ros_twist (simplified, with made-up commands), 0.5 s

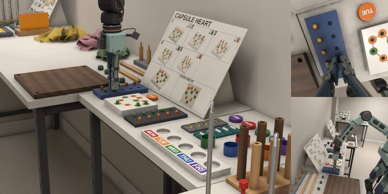R 573 81 44, 0 -1 -100, -8 -100 1, 7. Base. Camera -197 -1340 535, 51 80 -32, 84 -54 0

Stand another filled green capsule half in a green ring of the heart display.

twist: {linear: {x: 0.002, y: -0.046, z: 0.049}, angular: {x: 0.00, y: 0.00, z: 0.00}}
gripper: {position: 0.000}
cmd_vel: {linear: {x: 0.000, y: 0.000}, angular: {z: 0.000}}
